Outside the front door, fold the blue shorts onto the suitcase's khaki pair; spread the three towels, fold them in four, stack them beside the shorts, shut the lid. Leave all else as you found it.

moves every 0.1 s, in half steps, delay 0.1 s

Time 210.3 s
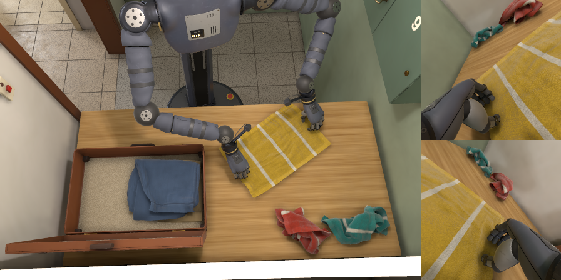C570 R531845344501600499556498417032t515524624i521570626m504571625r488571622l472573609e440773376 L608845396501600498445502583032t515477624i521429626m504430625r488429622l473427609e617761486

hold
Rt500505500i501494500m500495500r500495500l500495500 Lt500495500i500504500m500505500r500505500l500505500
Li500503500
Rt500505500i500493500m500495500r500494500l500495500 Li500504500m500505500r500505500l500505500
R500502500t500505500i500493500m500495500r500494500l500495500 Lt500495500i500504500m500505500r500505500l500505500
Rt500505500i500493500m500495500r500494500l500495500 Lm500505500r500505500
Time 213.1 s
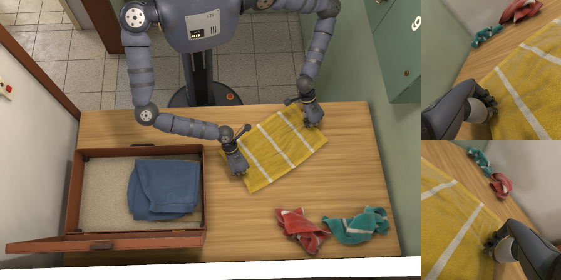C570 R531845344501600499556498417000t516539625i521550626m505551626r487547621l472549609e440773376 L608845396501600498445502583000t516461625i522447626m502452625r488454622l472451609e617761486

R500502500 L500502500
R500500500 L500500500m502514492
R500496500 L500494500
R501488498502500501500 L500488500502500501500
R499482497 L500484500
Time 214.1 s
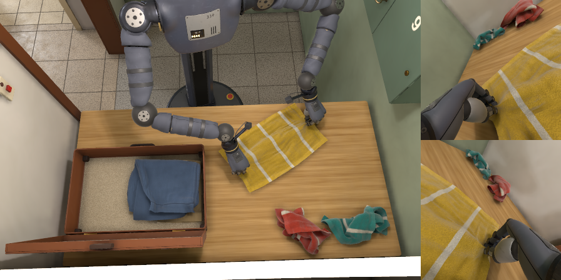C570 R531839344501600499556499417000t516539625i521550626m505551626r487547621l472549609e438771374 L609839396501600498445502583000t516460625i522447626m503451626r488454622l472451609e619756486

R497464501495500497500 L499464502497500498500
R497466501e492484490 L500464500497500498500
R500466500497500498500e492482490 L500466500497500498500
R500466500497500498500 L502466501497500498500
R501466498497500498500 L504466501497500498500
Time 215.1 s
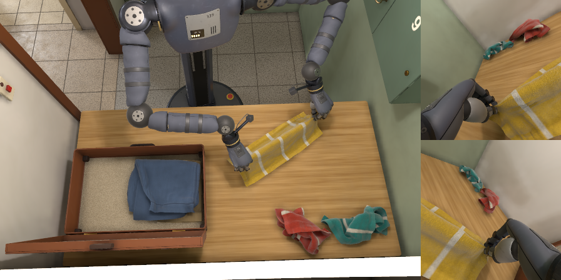C570 R534821341506599492555490417000t516539625i521550626m505551626r487547621l472549609e437765370 L612821394506599491445510583000t516460625i522447626m503451626r488454622l472451609e623744488

R532480474495500497500 L533480472495500497500
R532480474495500497500 L533478472495500497500
R532478471495500497500e531484494 L532478474495500497500
R532480471495500497500e531484494 L532480474495500497500
R532480471495500497500e531486497 L533480472495500497500
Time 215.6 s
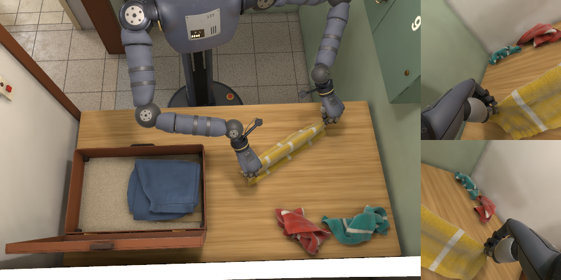C570 R543816333508599488555485418000t516539625i521550626m505551626r487547621l472549609e445762369 L621815386509599487445516582000t516460625i522446626m503451626r488454622l472451609e623744486

R531480472495500497500 L533478472495500497500
R530480474495500497500 L530480474495500497500
R523484480495500497500 L523484480
R516488487 L516490487497500498500
R506494492 L507494493
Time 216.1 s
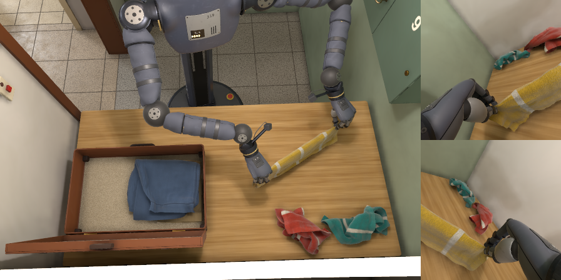C570 R551811326511598483555480419000t516539625i521550626m505551626r487547621l472549609e453759369 L630811379511598483446520582000t516460625i522446626m503451626r488454622l472451609e623746484

hold
hold
R499500502
hold
hold
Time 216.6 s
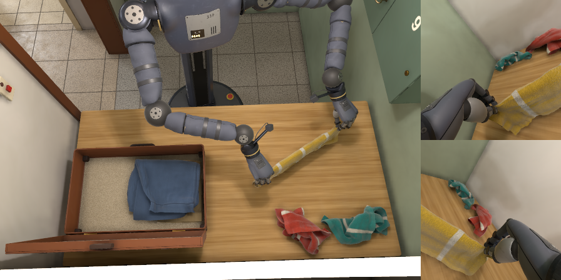C570 R552810325511598483555479419000t516539625i521550626m505551626r487547621l472549609e453758369 L630810378512598482446521581000t516460625i522446626m503451626r488454622l472451609e623746484

hold
hold
hold
hold
hold
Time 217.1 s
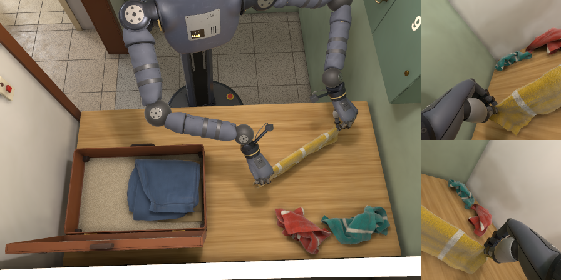C570 R552810325511598483555479419000t516539625i521550626m505551626r487547621l472549609e453759369 L630810378512598482446521581000t516460625i522446626m503451626r488454622l472451609e623746484

hold
hold
hold
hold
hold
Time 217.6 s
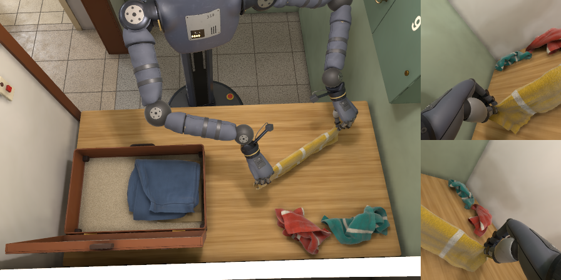C570 R552810325511598483555480419000t516539625i522550626m505551626r487547621l472549609e453759369 L630810378512598482446521581000t516460625i522446626m503451626r488454622l472451609e623746484

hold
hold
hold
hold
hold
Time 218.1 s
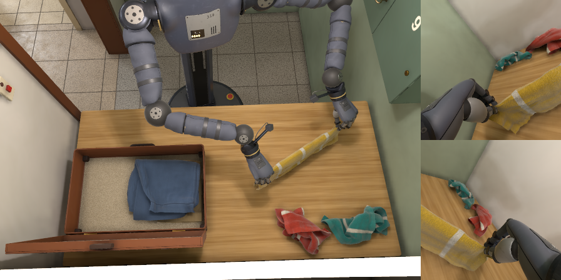C570 R552810325511598483555479419000t516539625i522550626m505551626r487547621l472549609e453759369 L630810378512598482446521581000t516460625i522446626m503451626r488454622l472451609e623746484

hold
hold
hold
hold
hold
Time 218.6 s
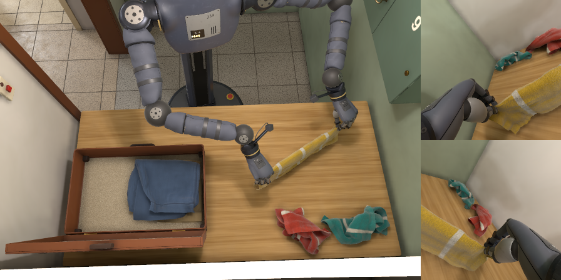C570 R552810325511598483555479419000t516539625i522550626m505551626r487547621l472549609e453759369 L630810378512598482446521581000t516460625i522446626m503451626r488454622l472451609e623746484

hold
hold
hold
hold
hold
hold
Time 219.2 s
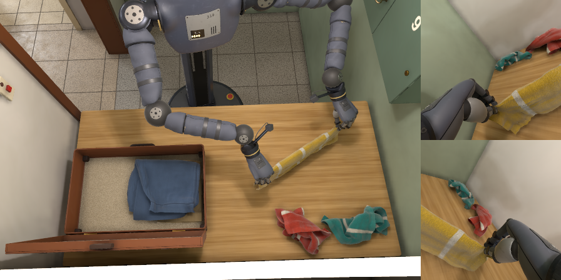C570 R552810325511598483555479419000t516539625i522550626m505551626r487547621l472549609e453759369 L630810378512598482446521581000t516460625i522446626m503451626r488454622l472451609e623746484

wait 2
R499506502498500499500 L499506502
R498516503 L498514503
R495526504497500498500 L497524505498500499500
R494528506 L496530507495500497500
R492528512497500498500 L492530512
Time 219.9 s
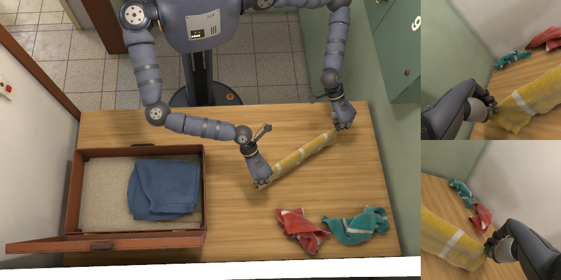C570 R551814325513597481554477419000t516539625i522550626m505551626r487547621l472549609e453761370 L630814378512597481446522581000t516460625i522446626m503451626r488454622l472451609e623748484

R489526517495500497500 L489526517497500498500
R487524520 L487522520497500498500
R483520522498500499500e481512504 L484518523497500498500
R482516524498502499500e481510504 L483516525
R483516525497500498500e479514505 L483516525498500499500e500492510
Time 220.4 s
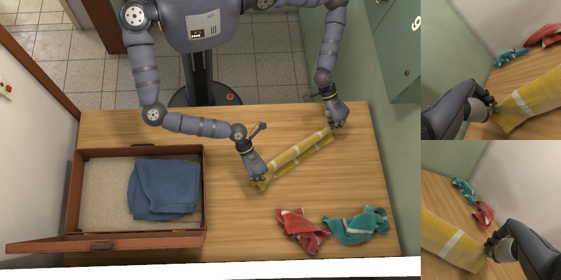C570 R548820330514597479554474420000t516539625i522550625m505551626r487547621l472549609e449766372 L627820383514597478446526580000t516460625i522446626m503451626r488454622l472451609e622750487

R483518525 L482518527497500498500e500492510
R482518527498500499500 L482516527
R480518525498500499500 L482516527498500499500
R482516524497500498500 L485516526
R483516525 L483518525498500499500
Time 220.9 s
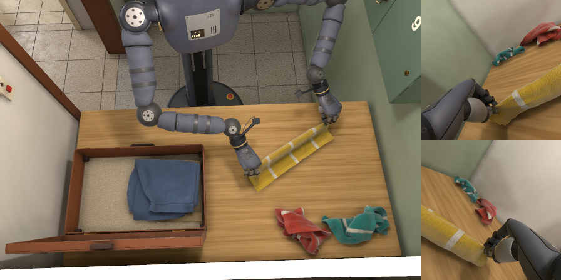C570 R543825337516596476554472420000t516539625i522550625m505551626r487547621l472549609e443770374 L622825390516596476447529580000t516460625i522446626m503451626r488454622l472451609e621748490

R483518525497500498500 L483518525497500498500
R483518525 L483518525497500498500
R483520525497500498500 L483518525498500496500
R483524522497500498500 L483522522498500496500
R485526522495500497500e488516511 L484526520495500497500
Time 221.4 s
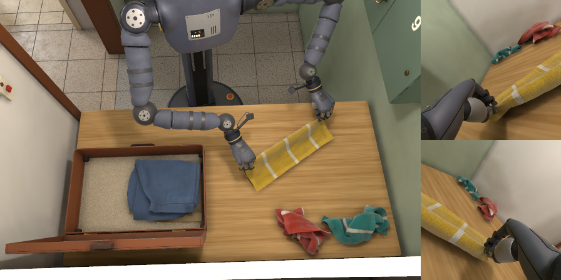C570 R539830344518595474553468421000t516539625i522550625m505551626r487547621l472549609e438775377 L618830397518595474447532579000t516460625i522446626m503451626r488454622l472451609e620749493

R489526519493500496500 L487528520495500497500
R488526518493500496500 L488526518495500497500
R487528520495500497500 L486528517493500496500
R487528520495500497500 L487528520493500496500
R488528521493500496500 L487528520495500497500
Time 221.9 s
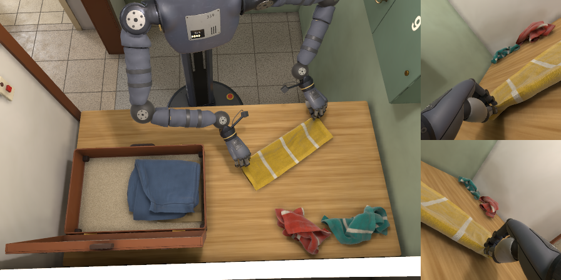C570 R536837349521593469552463423000t516539625i522550625m505551626r487547621l472549609e434780381 L614837402521593469449538577000t516460625i522446626m503451626r488454622l472451609e617755497

R489526519493500496500 L486526517495500497500
R490522515495500497500 L488522514495500497500
R493516510 L492516512497500498500
R497508505498500499500
L499502502
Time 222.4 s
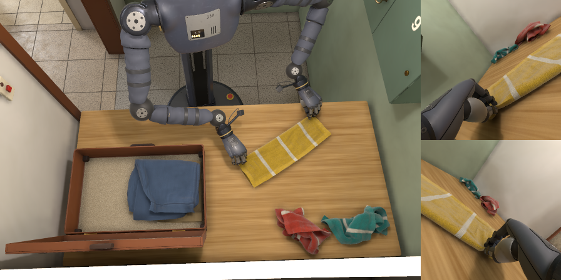C570 R533843353523591465551458425000t516540625i522550625m505552626r487547621l472549609e432785386 L611843405524591465450542575000t516459625i522446626m503451626r488454622l472451609e613761501

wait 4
R500498500
hold
R500498500
hold
hold
R498500503t506545472i496474485 L498500503t506455472r500499500
R497498505t504533482i498483491m499494495r500506501l499505501e499496497 L497500505t504467482i498519491m502506495r499494500l499495501
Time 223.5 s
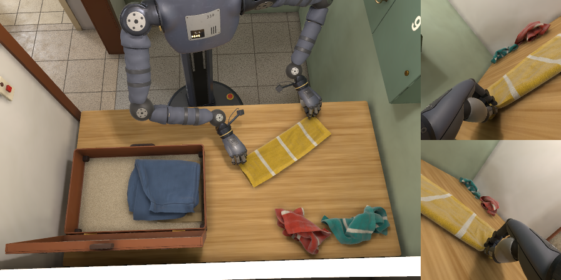C570 R533843353524591465551458425000t516540625i522550625m505552626r487547621l472549609e432785386 L611843405524591465450542575000t516459625i522446626m503451626r488454622l472451609e613761501

R496498507t501507495i499502498m499507498r500511501l499512501e498496496 L496498507t501493495i499498498m501491499r499487500l499488501
R494498506t499487499i499516500m499513499r499519500l500519501 L496498507t500513500i500485500m501483500r500485500l500482500
R494500506t500483500i500519501m500516501r500515500l500514500 L497498505t499518500i501485499m500486499r500484500l500486500
R496500507t501481501i500516499m500513501r501509499l501507499 L495498504t499521501i500488499m500484500r501490500l501493499
R496500507t500492501i500506500m500505501r501505500l501505499 L494498506t499509500i500497499m500493500r500493500l501494500
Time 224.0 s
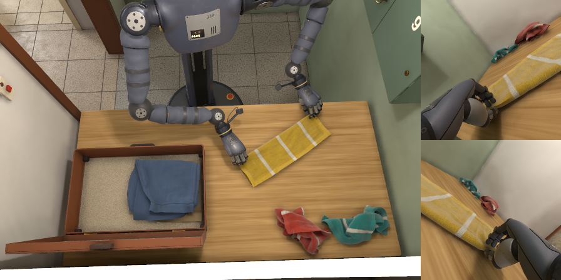C570 R532842354524591465551458425016t515532623i521563626m504564624r487564622l471566610e431785386 L611842407524591465450542575016t516467624i521434626m504437625r487438622l472435610e613761501

R497498505t500499500i500500499 L496498507t500502501m500497501
R497498505i500498500 L496498507t500498500i500502500
R498498506 L497500505t500498500m500502500
L498500503
R499500502
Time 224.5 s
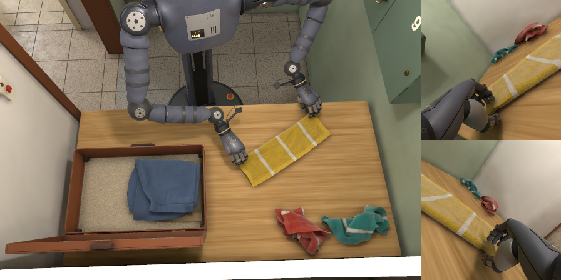C570 R531842356523591465551458425029t515525624i521569625m504569625r488568622l472571609e430785386 L609842408524591465450542575029t515475624i521431625m504431626r487431622l473429610e613760502

hold
hold
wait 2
R499494502502500501500 L499496502
R497490505503500502500 L497490505502500501500
R496484507505502503500 L494484508505500503500
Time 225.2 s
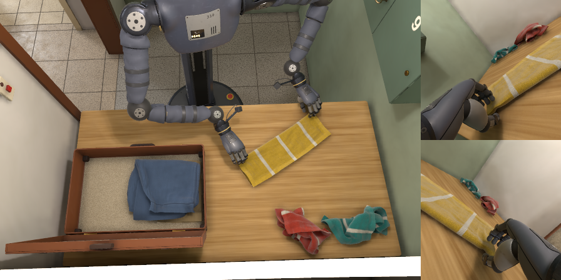C570 R531841356523591465551458425028t515525624i521568625m504569625r488568622l472571609e430785386 L609841409524591465450542575028t515475624i521432625m504432625r487431622l473429610e613760502

R493482510505502503500 L494480508507500504500
R494478508505500503500 L494478508507500504500
R494476506507500504500 L496476507507500504500
R498470503513500509500e502476475 L498470503513500509500
R500466500520500513500 L499466497520500513500
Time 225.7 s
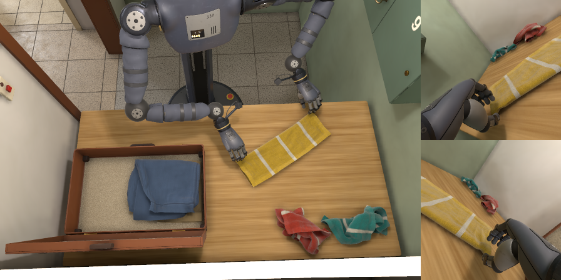C570 R529836358519594471552465422028t515525624i521568625m504569625r488568622l472571609e428783384 L608836411519594471448535578028t515475624i521432625m504432625r487431622l473429610e617752501

R505462496523500516500 L502462494523500516500
R505462496525500517500 L502460494523500516500
R505460496523500516500 L502460494523500516500
R505460496522500515500 L502462494522500515500
R504466498518500512500 L502468497518500512500
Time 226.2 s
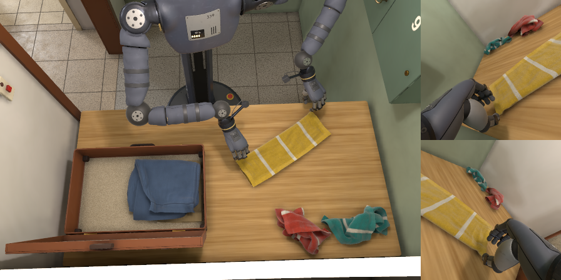C570 R530826358505599491555490417028t515525624i521568625m504569625r488568622l472571609e432775376 L608826410506599492445510583028t515475624i521432625m504432625r487431622l473429610e624735493

R502476497513500509500e514474483 L499476497513500509500
R501488498508500506500 L499486497508500506500
hold
R500500500
hold
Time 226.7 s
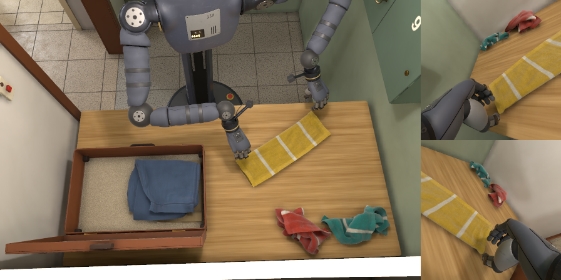C570 R530821358499600500555500417028t515525624i521568625m504569625r488568622l472571609e436769373 L608822410500600500445500583028t515475624i521432625m504432625r487431622l473429610e625728490

hold
R499500502 B501500500
R497500508 B503500500
R497500512 B506500500
R495502514 B508500499
R494502516 B510500499
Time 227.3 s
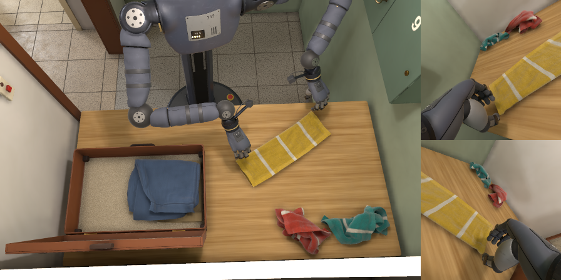C570 R531821359500600500555500417028t515525624i521568625m504569625r488568622l472571609e436770372 L608821409500600500444500583028t515475624i521432625m504432625r487431622l473429610e625728489

R493500522 B511500499
R493500524 B513500499
R492500526 B514500499
R491500528 B515500500
R493500529 B515500500
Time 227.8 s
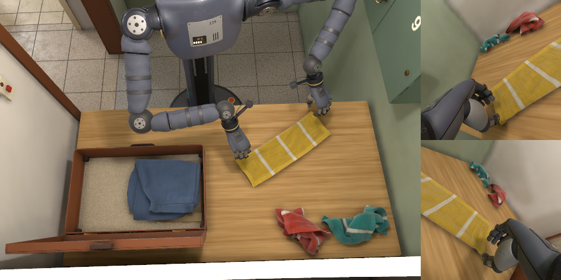C570 R530821358500600500555500417028t515525624i521568625m504569625r488568622l472571609e436772367 L610822402500600500444500583028t515475624i521432625m504432625r487431622l473429610e627728483

R493500529 L500500500 B516500500
R493500532e498504503 B516500499
R492502530e496502502 B515500499
R492500526 B514500500
R493500524 B513500500
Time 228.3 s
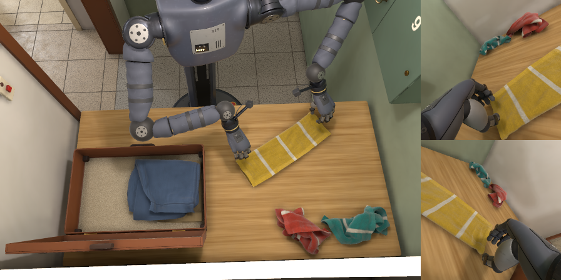C570 R530822358500600500555500417028t515525624i521568625m504569625r488568622l472571609e437773360 L612822394500600500445500583028t515475624i521432625m504432625r487431622l473429610e629728475

R494500523 B511500500
R495500521 B510500500
R496498517 B508500501
R498500511 B506500501
R498500506
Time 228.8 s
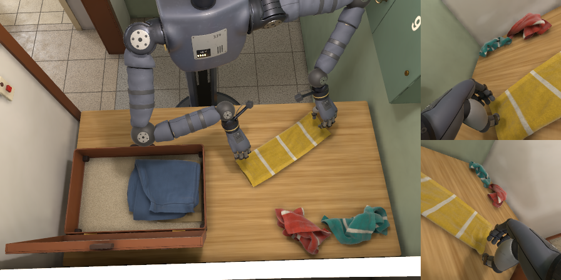C570 R531821358500600500555500417028t515525624i521568625m504569625r488568622l472571609e439775356 L613822389500600500445500583028t515475624i521432625m504432625r487431622l473429610e631728469

B501500500
hold
hold
R500500500 L500500500
hold
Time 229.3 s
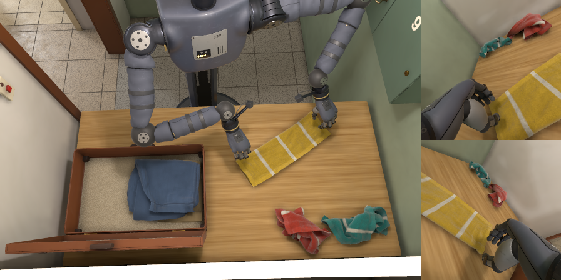C570 R530821358500600500555500417028t515525624i521568625m504569625r488568622l472571609e439775356 L613822388500600500445500583028t515475624i521432625m504432625r487431622l473429610e631728468

hold
Rt500498501i500502501m500502500r500502500l500502500 L498500499t500501500i500499500m500498500r500499500l500499500
R500500500500502500500 L490500493500506500500t500505500i500496500m500495500r500496500l500496500
R500502500498504499500i500501500r500502500 L481500485500514500500
R501504498497506498500 L472504474503524499500t500503500
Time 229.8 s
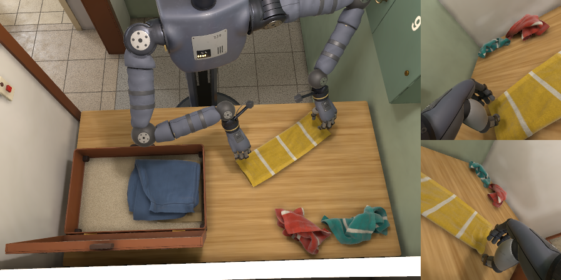C570 R531822358500600500554500416032t515523625i521570626m504570625r488570622l472573609e439775356 L612822387500600500447500585033t515477624i521429625m504429625r487429622l473427610e631729469

R501504498496508499500 L463506465503530499500
R501504498497510501500 L457504464503532499500
R503506499497508498500 L457504464503532499500
R503506499497508498500 L457504464503532499500
R502506501497508498500 L457506464501532498500
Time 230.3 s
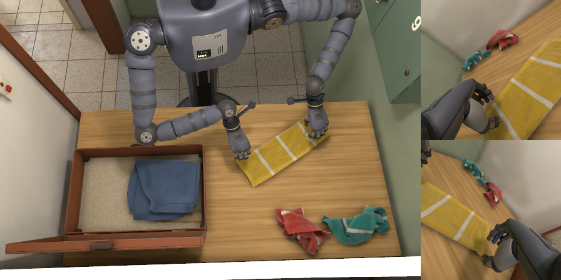C570 R531823358501600496548496412032t515523625i521570625m504571625r488571622l472573609e441777357 L602823378501600503473497596037t515479624i521428625m504427625r487427622l473425610e628744469

R500504500497510498500 L457506464501532498500
R500506500496510499500 L459504465503532499500
R503506499496508499500 L459504465503532499500
R503506499497508501500 L457504464502532501500
R501504498498508499500 L457504464502532501500
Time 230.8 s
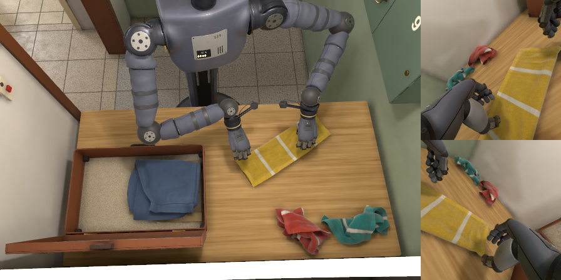C570 R532824357502600493541493409032t515523625i521570625m504571625r488571622l472573609e443780359 L591824369503600505502495600037t515479624i521428625m504427625r487427622l473425610e625757462

R503504499497508498500 L457504464503532499500
R503504499496510499500 L457504464501532498500
R500506500496510499500 L459504465501532498500
R503506499497508498500 L459506465503532499500
R503506499497508498500 L457506464503532499500
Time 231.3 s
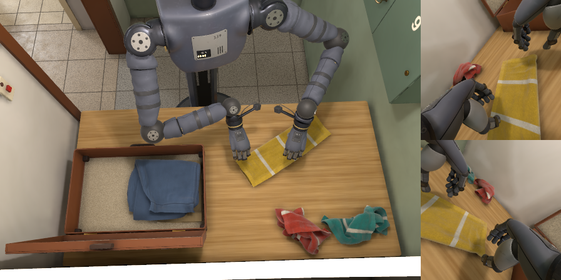C570 R532826357502599490533490406032t515523625i521570625m504571625r488571622l472573609e445782361 L579826359506600505532493594037t515479624i521428625m504427625r487427622l473425610e622766451

R501504498497508498500 L457504464502532501500
R500504500496508499500 L457504464502532501500
R502504501496510499500 L457504464503532499500
R503504499497510498500e512502503 L457502464501532498500
R503506499498508499500 L459502465501532498500
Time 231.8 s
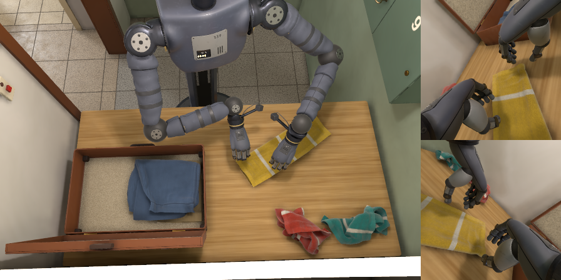C570 R533827357502599486525486404032t515523625i521570625m504571625r488571622l472573609e448784364 L568827349508600506559491580037t515479624i521428625m504427625r487427622l473425610e617771436

R501506498497508501500 L459504465503532499500
R501506498496508499500 L459506465503532499500
R503504499497508498500 L457504464503532499500
R502504501497508498500 L456504465503532499500
R501504498497510498500 L459506465503532499500
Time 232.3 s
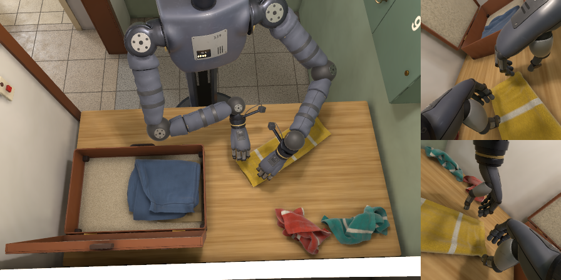C570 R534828356502599483517483403032t515523625i521570625m504571625r488571622l472573609e450785365 L556828339510599506580488558037t515479624i521428625m504427625r487427622l473425610e609774420

R501508498496510499500 L461508469503532499500
R502512501496508499500 L464510471500530500500
R502518501 L473516479500520500500
R500522500500502500500 L479522488500508500500
R500526500 L484528494
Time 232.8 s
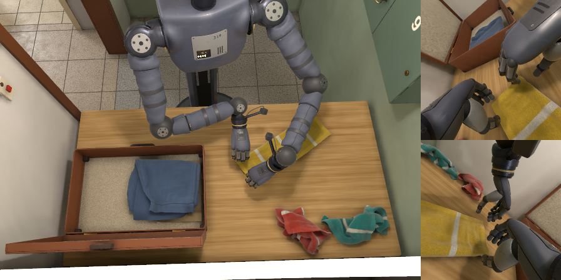C570 R534832356502598480510480403032t515523625i521570625m504571625r488571622l472573609e452787368 L547832332512599505592487537037t515479624i521428625m504427625r487427622l473425610e599775407

R502530501 L489530498
R500526500 L493526500
R500518500 L494518501
R500510500 L497510501
hold
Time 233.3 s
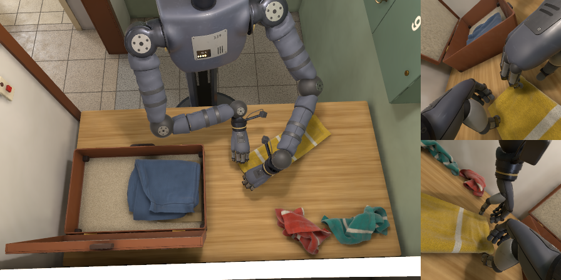C570 R534838356502598480510480402032t515523625i521570625m504571625r488571622l472573609e452789370 L545838331512599505592487537037t515479624i521428625m504427625r487427622l473425610e595777406

hold
hold
R499502497e502496494 L498502499
R501506496 L497506498
R500512493 L495512497
R500516493 L493516496
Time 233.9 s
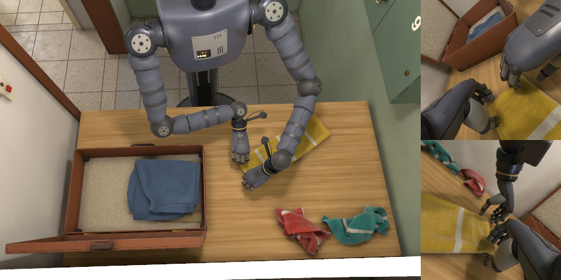C570 R534839355502598480510480403032t515523625i521570625m504571625r488571622l472573609e452788369 L544839331512599505592487537037t515479624i521428625m504427625r487427622l473425610e595778405

R500516493 L494516494
R501514496 L496514495
R499512497 L497512498
R499512497 L498512499
R500512500 L498512499
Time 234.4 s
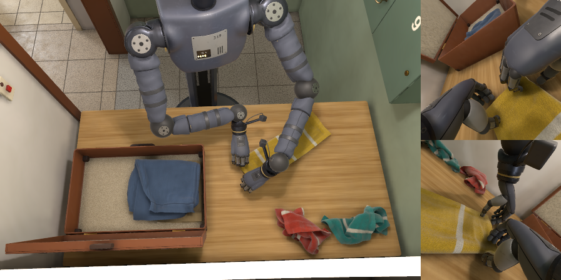C570 R534843354502598480510480402032t515523625i521570625m504571625r488571622l472573609e452789370 L543843330512599505592487537037t515479624i521428625m504427625r487427622l473425610e592779404

R500512500 L500512500
R500508500 L500508500
R500506500 L500506500
hold
Rt501500500
